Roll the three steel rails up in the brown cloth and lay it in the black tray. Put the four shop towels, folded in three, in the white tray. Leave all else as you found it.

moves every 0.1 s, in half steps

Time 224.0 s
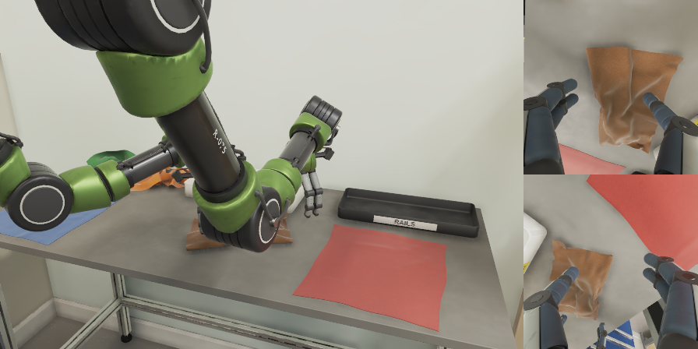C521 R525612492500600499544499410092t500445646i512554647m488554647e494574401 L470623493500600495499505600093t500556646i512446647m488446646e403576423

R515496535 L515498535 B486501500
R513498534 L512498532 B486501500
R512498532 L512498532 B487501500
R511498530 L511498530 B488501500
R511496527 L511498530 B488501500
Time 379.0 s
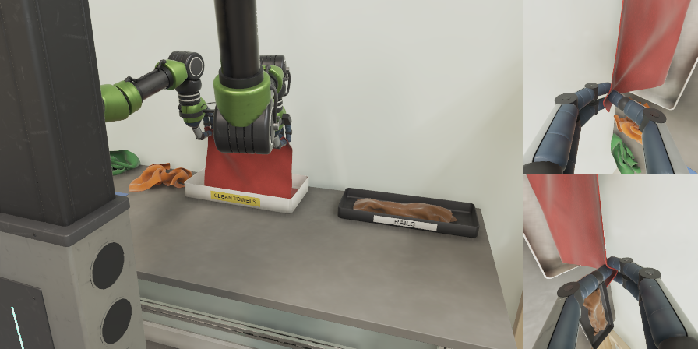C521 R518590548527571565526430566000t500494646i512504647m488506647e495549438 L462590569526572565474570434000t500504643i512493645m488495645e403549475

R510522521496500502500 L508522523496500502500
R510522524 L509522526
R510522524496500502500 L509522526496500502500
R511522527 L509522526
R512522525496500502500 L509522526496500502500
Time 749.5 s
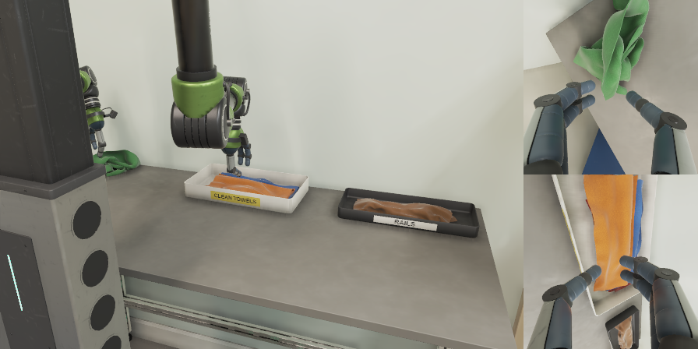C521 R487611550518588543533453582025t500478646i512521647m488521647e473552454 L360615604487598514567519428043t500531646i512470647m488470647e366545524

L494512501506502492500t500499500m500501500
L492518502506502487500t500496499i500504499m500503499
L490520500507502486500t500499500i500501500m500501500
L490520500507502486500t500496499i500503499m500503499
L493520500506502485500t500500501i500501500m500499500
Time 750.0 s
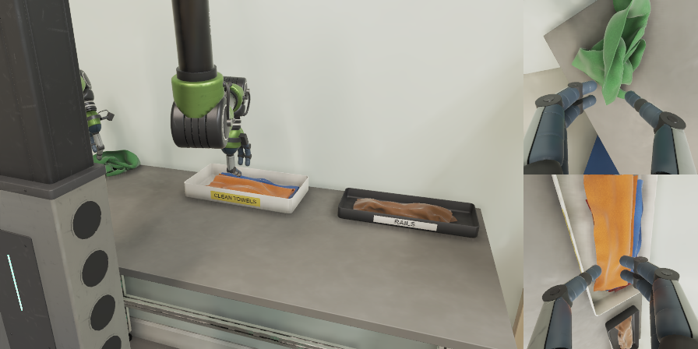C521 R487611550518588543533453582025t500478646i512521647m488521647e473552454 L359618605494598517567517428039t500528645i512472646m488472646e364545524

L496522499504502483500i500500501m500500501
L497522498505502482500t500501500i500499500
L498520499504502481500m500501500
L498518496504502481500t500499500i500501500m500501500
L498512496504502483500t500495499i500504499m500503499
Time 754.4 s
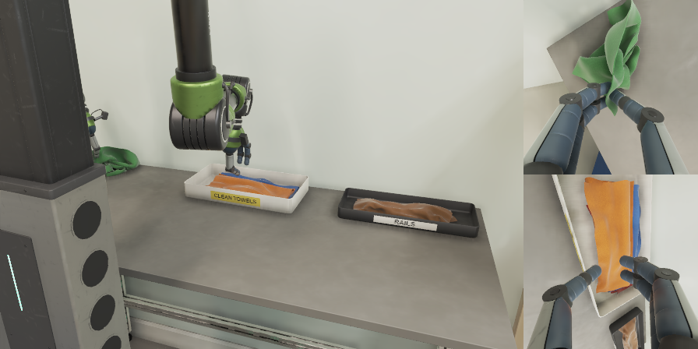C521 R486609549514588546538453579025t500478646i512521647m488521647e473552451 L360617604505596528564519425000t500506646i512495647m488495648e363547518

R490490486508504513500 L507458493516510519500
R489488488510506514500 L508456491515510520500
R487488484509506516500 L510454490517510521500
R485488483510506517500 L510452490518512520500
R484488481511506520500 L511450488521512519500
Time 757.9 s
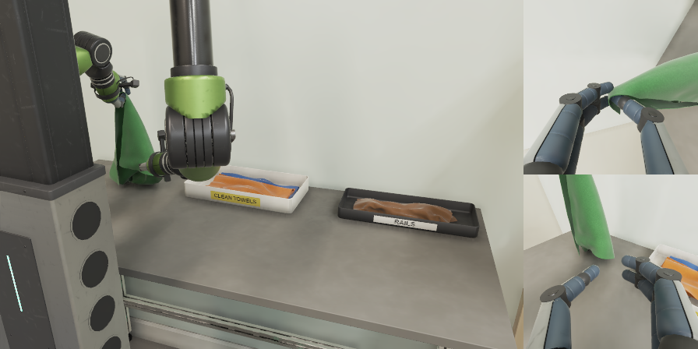C521 R430604539470532590594494533031t500475646i512523647m488523647e477548418 L400561575504535593499594465000t500506646i512495647m488495648e351546459

R472510505506504512500 L532494478506508499500
R477508506506504512500 L529496479506506499500
R478508504505502511500 L527498482504506501500
R486506503 L519498486
R492504502502502504500
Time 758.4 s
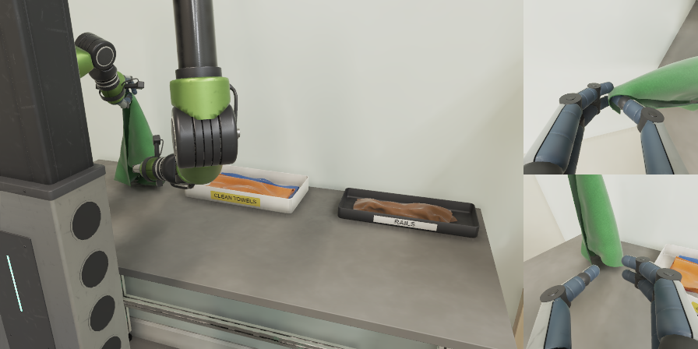C521 R426606540470526592595500531031t500475646i512523647m488523647e479549421 L405561571508532594497595468000t500506646i512495647m488495648e347545461

hold
hold
hold
hold
hold
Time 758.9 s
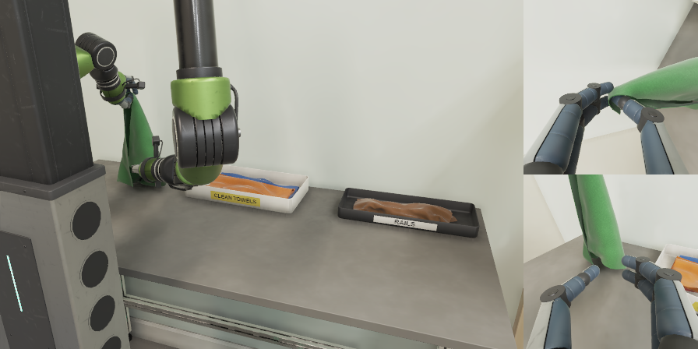C521 R426606540471526592595500530031t500475646i512523647m488523647e479549422 L406561571508532594497595468000t500506646i512495647m488495648e346545461

hold
hold
L498502499
hold
hold
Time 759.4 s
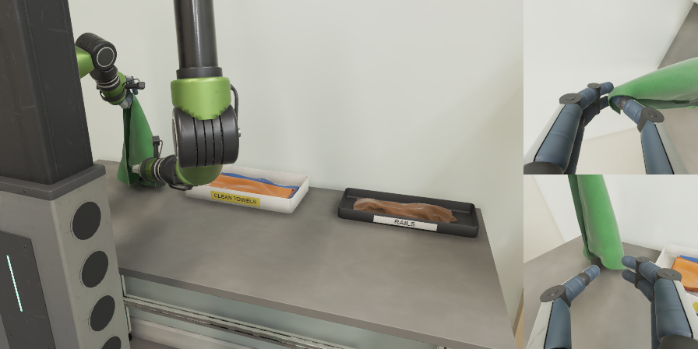C521 R425606540471526592595500530031t500475646i512523647m488523647e479549422 L406561571508532594497595468000t500506646i512495647m488495648e346545461

L500500500
hold
hold
hold
hold
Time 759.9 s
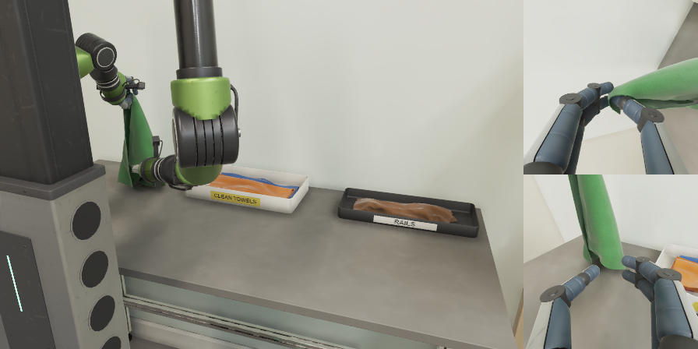C521 R426606540471526592595500530031t500475646i512523647m488523647e479549422 L406561571508532594497595468000t500506646i512495647m488495648e347545461

hold
hold
hold
hold
hold
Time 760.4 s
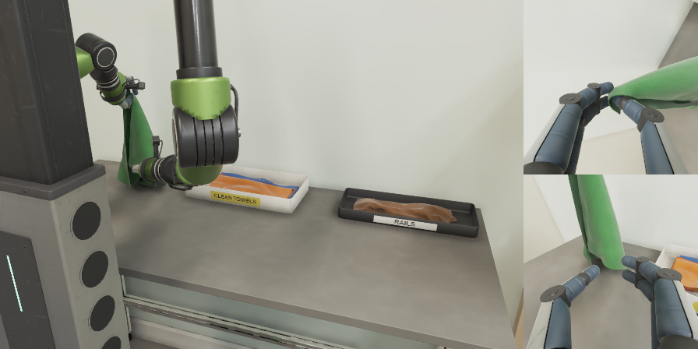C521 R425606540471526592595500530031t500475646i512523647m488523647e479549422 L406561571508532594497595468000t500506646i512495647m488495648e347545461

hold
hold
hold
hold
hold
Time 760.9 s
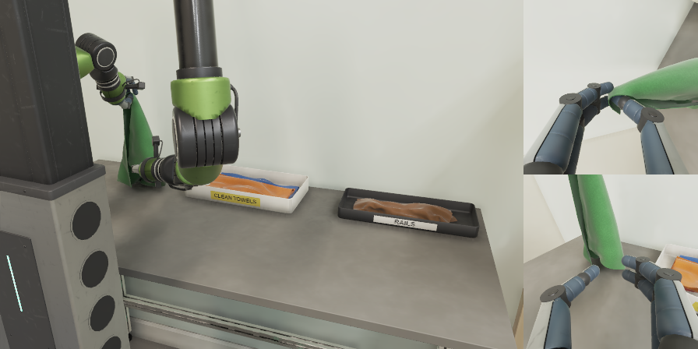C521 R425606540471526592595500530031t500475646i512523647m488523647e479549422 L406561571508532594497595468000t500506646i512495647m488495648e347545461

hold
hold
hold
hold
hold
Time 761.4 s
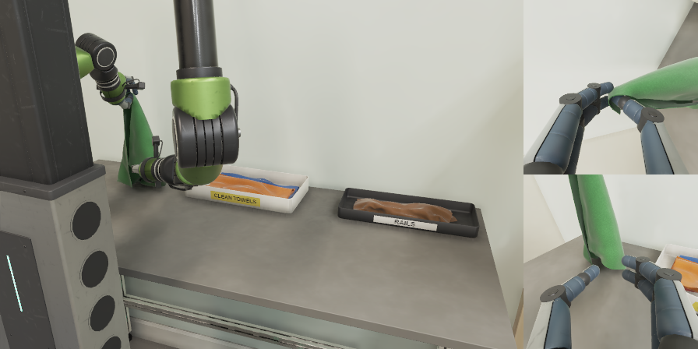C521 R425606540471526592595500530031t500475646i512523647m488523647e479549422 L406561571508532594497595468000t500506646i512495647m488495648e347545461

hold
hold
hold
hold
hold
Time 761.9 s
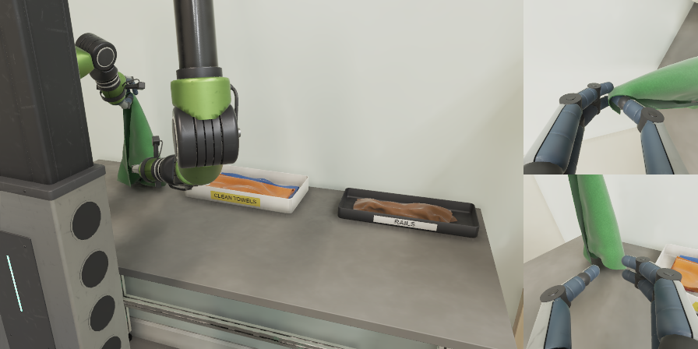C521 R425606540471526592595500530031t500475646i512523647m488523647e479549422 L406561571508532594497595468000t500506646i512495647m488495648e347545461

hold
hold
hold
hold
hold
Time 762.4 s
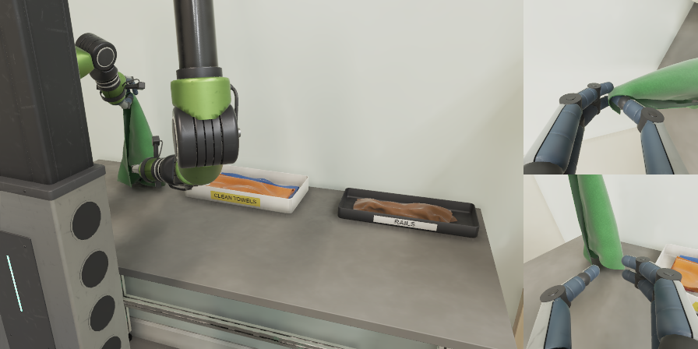C521 R425606540471526592595500530031t500475646i512523647m488523647e479549422 L406561571508532594497595468000t500506646i512495647m488495648e347545461

L499498497502502508500
L499498497501504516500
L501498498502506526500
L500498500503506531500
L500498500502506536500
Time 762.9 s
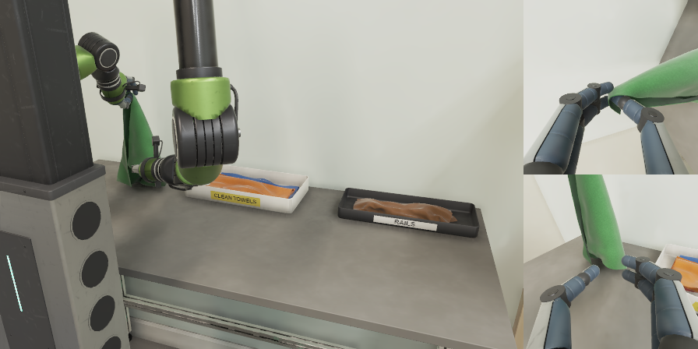C521 R425606540471526592595500530031t500475646i512523647m488523647e479549422 L406561571507532594486594469000t500506646i512495647m488495648e347546463

L500498500503506538500
L501498498501508540500
L501496498503508541500
L501496498504508544500
L501496498502510546500
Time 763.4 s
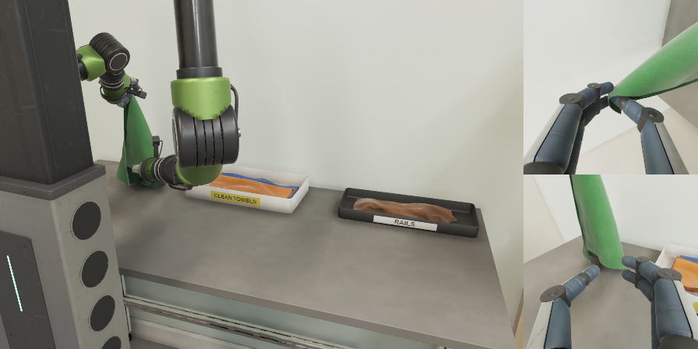C521 R426606540471526592595500530031t500475646i512523647m488523647e479549422 L406561571504532595461587472000t500506646i512495647m488496648e348548468

L501498498502510546500
L501498498502510546500
L500498500504508547500
L500498500504508547500
L498498499504508547500
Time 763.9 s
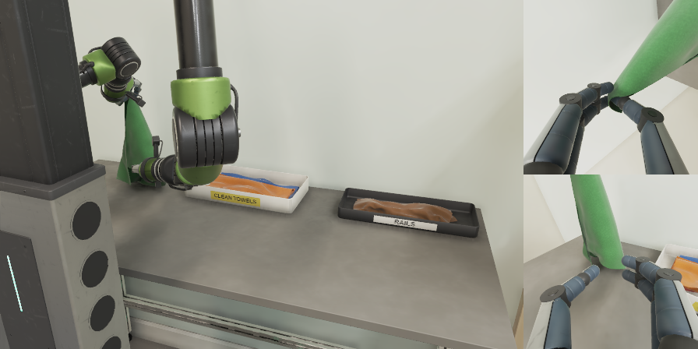C521 R426606540471526592595500530031t500475646i512523647m488523647e479549422 L406560571500531595434571477000t500506646i512495647m488496648e350549473

L499498497502510546500
L501498498504508544500
L501498498502508543500
L501498498501508540500
L499498497501508537500
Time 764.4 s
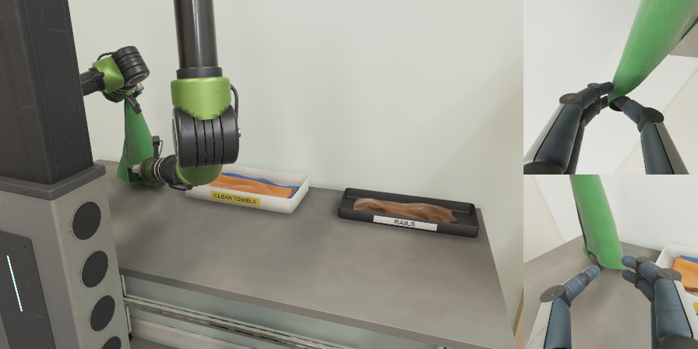C521 R426606540471526592595500530031t500475646i512523647m488523647e479549422 L406560571497529596415549482000t500505646i512496647m488496648e351550476

L499498497503506534500
L499498497504506529500
L500498500502504521500
hold
hold
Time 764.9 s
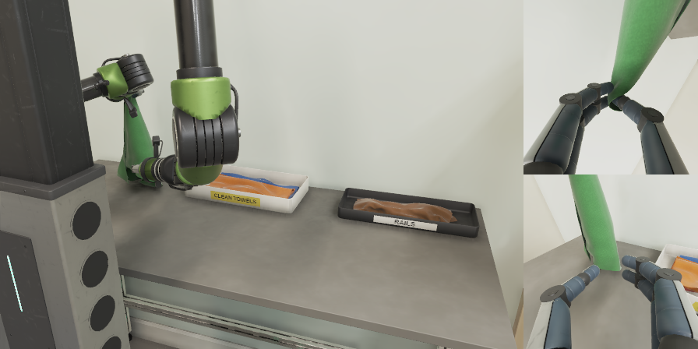C521 R426606540471526592595500530031t500475646i512523647m488523647e479549422 L406560571495528596407533486000t500505646i512496647m488496648e351550477

hold
hold
L499498497
hold
hold
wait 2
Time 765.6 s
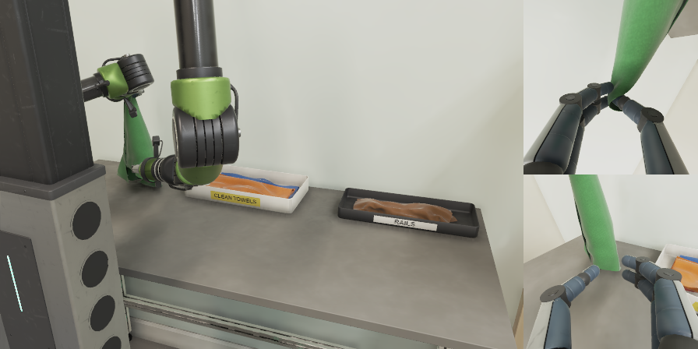C521 R426606540471526592595500530031t500475646i512523647m488523647e479549422 L406560571495527596407533486000t500505646i512496647m488496648e351550477

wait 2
R496500502500498500500 L500494500501500491500
R491500506500496500500 L503490502501498481500
R488498511 L505484503502496472500
R485498514500494500500 L507480505501494467500
R483498517500494500500 L507476505502494462500
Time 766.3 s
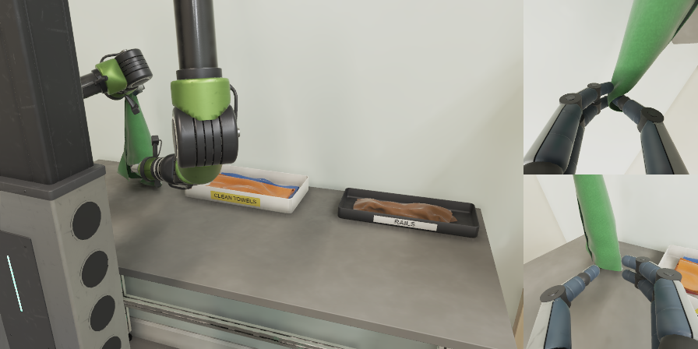C521 R424606542469526592595500532031t500475646i512523647m488523647e478550424 L407558571497527596411544485000t500505646i512496647m488496648e352550476

R482500519500494500500 L507474505502494458500
R479500520500494500500 L507472505504494456500
R479500520502494501500 L509472504502492455500
R479500520502492501500 L509470504503492453500
R481498521503492499500t500501500i500499500m500499500 L508470506503492453500
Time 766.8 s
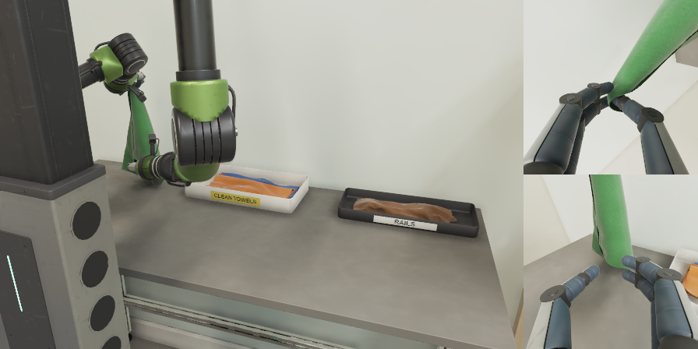C521 R420606545465525590593500536031t500475646i512523647m488523647e477551429 L408553573500526597428567482000t500505646i512495647m488496648e352550476

R481498521501492498500 L508472506503494453500
R479500520 L508472506502494455500
R479498520500494500500 L507474505502494458500
R481500516500494500500t500501500 L508474503503494461500
R484500516500494500500 L508478503503494463500
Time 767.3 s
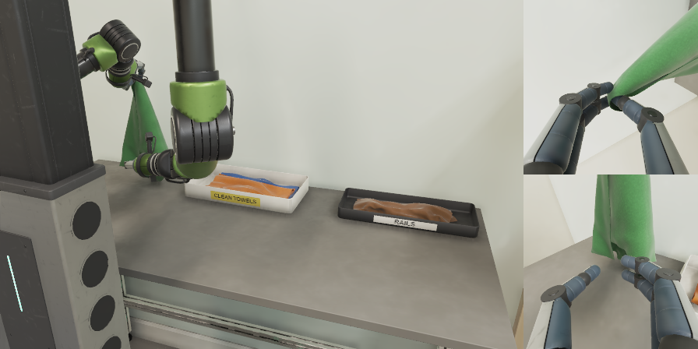C521 R416606549461525589592500540029t500476646i512523647m488522647e476552434 L410548574503524597451585480000t500505646i512495647m488496648e353550475

R486498513 L506480502503494468500
R492498509500496500500 L504486501502496477500
R495500504
hold
hold
